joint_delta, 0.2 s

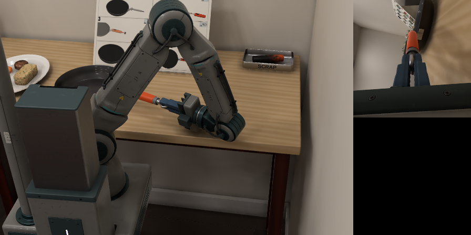R joints 71 30 -3 131 46 104 85, 267 -161 923, 46 89 -1, 27 -15 -95, 6. Torso joints 380. Base. Camera -997 -391 1723, 82 13 -55, 13 -99 -3

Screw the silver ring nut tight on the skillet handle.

R470497467500499507661540 B500500500
